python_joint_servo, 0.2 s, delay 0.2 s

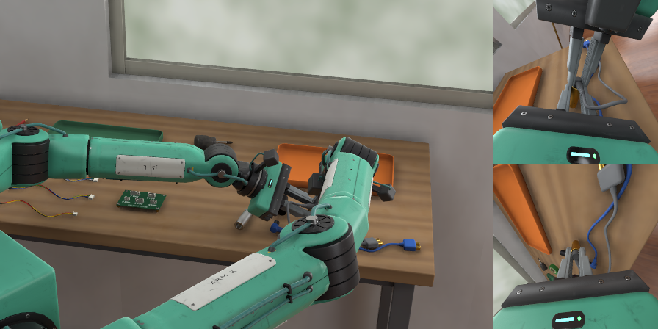R joints 93 8 -106 41 -54 50 69, 857 4 882, 29 53 -79, -64 -51 -58, 14. L joints 78 23 -86 64 -92 23 -46, 860 25 862, 62 -63 -47, -77 -36 -52, 19. Torso joints 519. Camera -264 -823 1736, 65 59 -48, 68 -73 3
right.servo_j([1.628, 0.137, -1.850, 0.721, -0.936, 0.880, 1.213])
right.gripper.move(0.014)
left.servo_j([1.359, 0.395, -1.495, 1.124, -1.600, 0.402, -0.806])
left.gripper.move(0.019)
torso.move(0.519)

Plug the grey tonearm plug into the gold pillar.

right.servo_j([1.628, 0.140, -1.849, 0.724, -0.936, 0.881, 1.207])
right.gripper.move(0.000)
left.servo_j([1.358, 0.396, -1.495, 1.123, -1.600, 0.402, -0.806])
left.gripper.move(0.034)
